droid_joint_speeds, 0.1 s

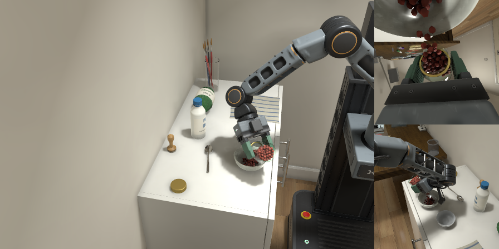R joints 80 41 92 45 80 -138, 264 -412 98, 63 46 -63, -58 81 1, 58. Torso joints 444. Camera 1096 -401 790, -78 -23 -58, -25 97 -4

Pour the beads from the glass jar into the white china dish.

[0.12, 0.09, -0.08, 0.27, 0.28, 0.00, 0.50, 0.000]
